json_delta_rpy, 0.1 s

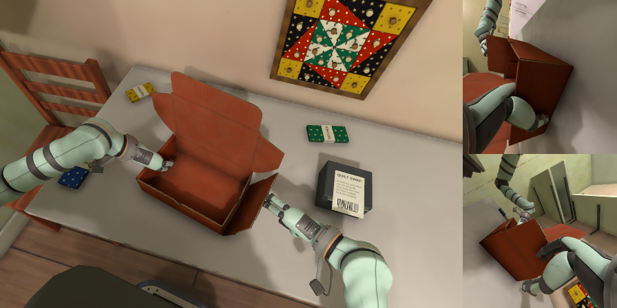R 429 -207 97, 36 50 -79, 19 79 58, 49, tips 13 9 105, 18 70 105, 3 70 105. L 474 123 22, 54 3 -84, 4 100 6, 4, tips 10 -33 103, 18 -49 104, 3 -50 104. Base. Camera 189 -165 659, 52 16 -84, 39 -92 6

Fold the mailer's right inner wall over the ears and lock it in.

{"right": {"position": {"x": 1.2, "y": 11.9, "z": 1.6}, "rotation": {"roll": -0.4, "pitch": -0.7, "yaw": 0.8}, "grip": 0.61}, "left": {"grip": 0.00}}
